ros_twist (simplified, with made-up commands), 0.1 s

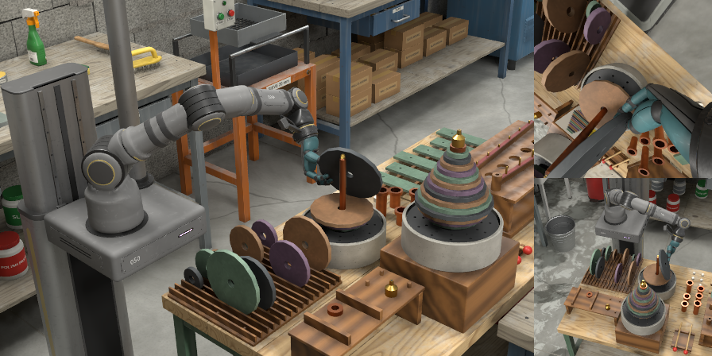R 389 397 159, 97 -18 -17, -19 -8 -98, 0, tips -7 41 98, 17 35 100, 7 48 106. Base. Camera 1501 -949 1089, -62 63 -47, 73 68 -4

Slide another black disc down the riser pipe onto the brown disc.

twist: {linear: {x: -0.006, y: -0.007, z: 0.019}, angular: {x: -0.57, y: -0.18, z: 0.20}}
gripper: {position: 0.000}
thumb: {thumb_x: 0.000, thumb_y: 0.000, thumb_z: 0.000}
index: {index_x: 0.000, index_y: 0.000, index_z: 0.000}
middle: {middle_x: 0.000, middle_y: 0.000, middle_z: 0.000}
cmd_vel: {linear: {x: 0.000, y: 0.000}, angular: {z: 0.00}}
